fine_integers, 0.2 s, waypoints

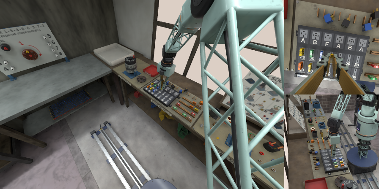R 642 614 69, 0 -1 -100, 1 -100 1, 7. Base. Camera 35 267 710, 47 48 -74, 71 -70 0
64232,61446,6868,31267,176,-8,715,0,0,0

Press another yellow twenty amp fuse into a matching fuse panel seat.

64231,61587,6268,31403,-57,-24,43,0,-18,1
